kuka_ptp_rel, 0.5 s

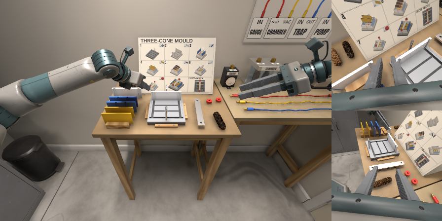R joints 71 73 -52 111 -62 61 -30, 584 -286 174, 34 74 -58, 91 -42 -1, 50. L joints 83 39 -73 109 -122 68 44, 738 101 101, 64 -34 -69, -46 -89 1, 24. Torso joints 584. Base. Head 0 40. Camera 140 -1 459, 76 0 -65, 0 -100 0

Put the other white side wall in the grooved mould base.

R: PTP_REL {A1 -0.67, A2 -0.19, A3 0.99, A4 -0.02, A5 -0.24, A6 0.37, A7 0.23}
L: PTP_REL {A1 2.31, A2 -3.72, A3 -1.86, A4 0.37, A5 -4.55, A6 15.33, A7 19.85}
